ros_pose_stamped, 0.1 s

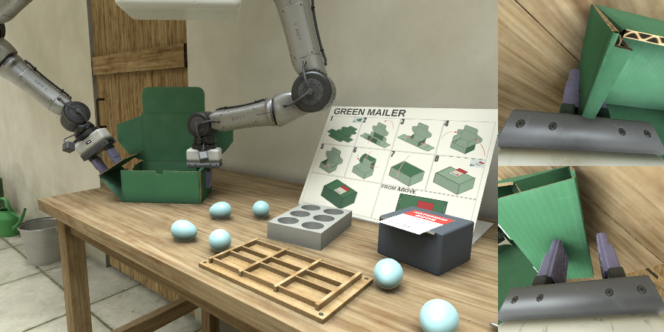R -83 -234 91, 9 55 -83, -14 -82 -56, 42. L -37 48 42, 0 1 -100, -16 -99 -1, 9. Base. Camera 1044 96 291, -98 7 -18, 8 100 0
right_pose: {position: {x: -0.0833, y: -0.2341, z: 0.0911}, orientation: {x: -0.952, y: 0.079, z: -0.024, w: 0.293}}
right_gripper: {position: 0.0418}
left_pose: {position: {x: -0.0366, y: 0.0484, z: 0.0419}, orientation: {x: -0.997, y: 0.082, z: 0.000, w: 0.003}}
left_gripper: {position: 0.0093}
base: {forward: 0.0000, left: 0.0000, turn_left: 0.000}

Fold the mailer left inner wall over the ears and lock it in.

right_pose: {position: {x: -0.0784, y: -0.2094, z: 0.0980}, orientation: {x: -0.962, y: 0.080, z: -0.022, w: 0.258}}
right_gripper: {position: 0.0421}
left_pose: {position: {x: -0.0365, y: 0.0485, z: 0.0359}, orientation: {x: -0.997, y: 0.082, z: 0.004, w: 0.002}}
left_gripper: {position: 0.0066}
